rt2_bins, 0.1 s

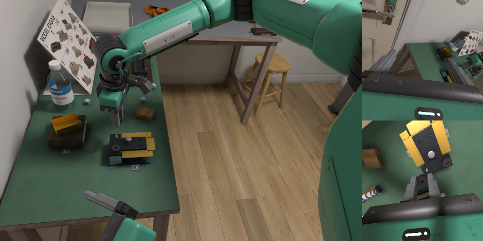R 571 -358 839, 0 0 -100, -9 100 0, 22. L 470 28 984, 86 -31 -40, -17 -92 35, 110. Base. Camera 318 155 1379, 10 -72 -69, -97 -23 10

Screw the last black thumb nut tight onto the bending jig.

0 131 130 123 129 127 131 255 128 128 128 128 128 128 0 128 128 128
